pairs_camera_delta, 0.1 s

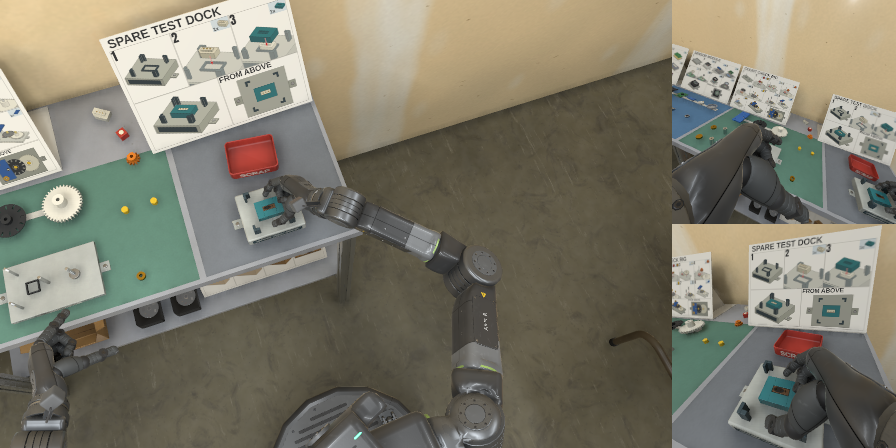R -148 -39 1338, -63 45 63, -33 -89 31, 41, tips 15 8 124, 15 85 125, 6 43 74, -10 40 66, -22 39 59. L -435 190 1017, 41 -40 82, 81 57 -13, 66, tips 15 8 124, 15 -102 125, 6 -43 74, -10 -40 66, -21 -39 59. Base. Camera 1304, 0 -34 -94

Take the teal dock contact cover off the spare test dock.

R: position x=+0 y=+2 z=+6 rotation rx=+0.0 ry=+0.0 rz=+0.0 grip=-1 thumb thumb_x=+0 thumb_y=+0 thumb_z=+0 index index_x=+0 index_y=+0 index_z=+0 middle middle_x=+0 middle_y=+0 middle_z=+0 ring ring_x=+0 ring_y=+0 ring_z=-1 little little_x=+0 little_y=+0 little_z=+0 | L: grip=+1 thumb thumb_x=+0 thumb_y=+0 thumb_z=+0 index index_x=+0 index_y=+0 index_z=+0 middle middle_x=+0 middle_y=+0 middle_z=+0 ring ring_x=+0 ring_y=+0 ring_z=+0 little little_x=+0 little_y=+0 little_z=+0 | base forward=+0 left=+0 turn_left=+0.0
